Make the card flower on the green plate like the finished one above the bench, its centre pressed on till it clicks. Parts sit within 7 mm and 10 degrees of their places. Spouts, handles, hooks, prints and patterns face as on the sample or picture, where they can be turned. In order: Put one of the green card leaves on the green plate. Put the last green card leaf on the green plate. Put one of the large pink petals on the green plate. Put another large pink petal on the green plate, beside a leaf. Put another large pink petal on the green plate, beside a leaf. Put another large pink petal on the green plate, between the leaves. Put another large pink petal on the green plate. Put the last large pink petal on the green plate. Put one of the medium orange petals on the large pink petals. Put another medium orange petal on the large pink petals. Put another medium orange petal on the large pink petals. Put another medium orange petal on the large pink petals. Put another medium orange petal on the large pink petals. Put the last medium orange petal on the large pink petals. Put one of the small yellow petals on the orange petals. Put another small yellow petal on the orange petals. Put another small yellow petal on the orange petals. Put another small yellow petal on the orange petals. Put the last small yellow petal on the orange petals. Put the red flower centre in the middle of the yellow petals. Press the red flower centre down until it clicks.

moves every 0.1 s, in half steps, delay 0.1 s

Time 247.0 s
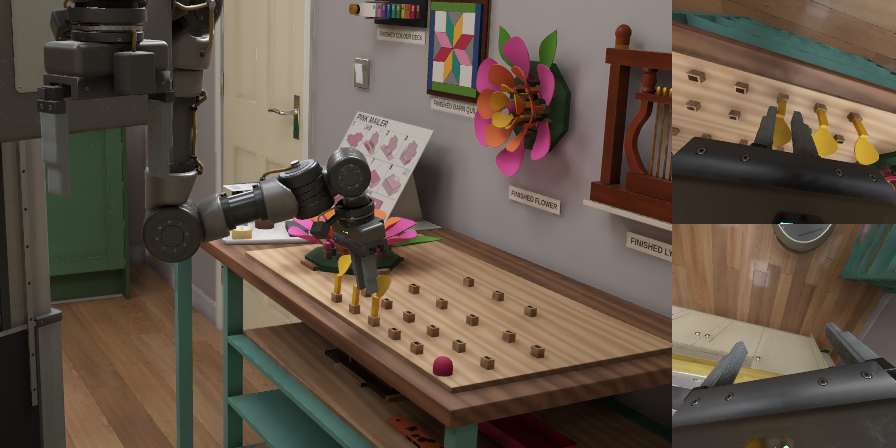C513 R447546474500600500558500581110e389463461 L516630664518598508454501589022e432600651

hold
hold
hold
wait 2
L501508502
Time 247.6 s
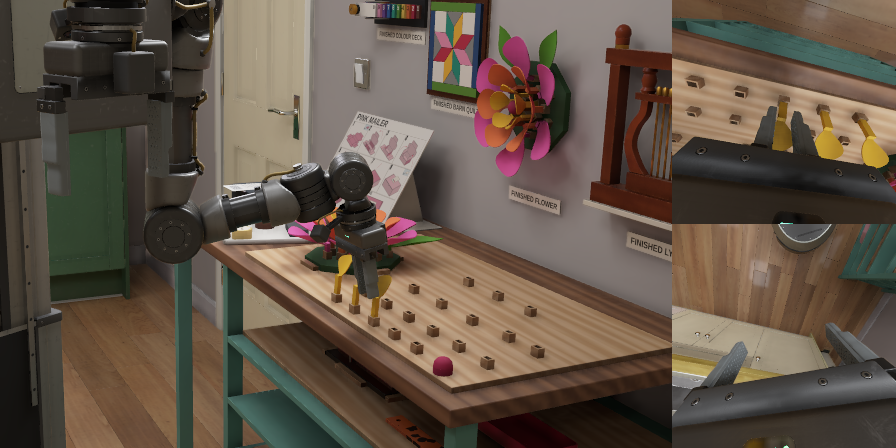C513 R447546474500600500558500581110e389463461 L516631664518598508455501589022e432600650

L503514501
L503516501
L503512501502500499496
L503508501
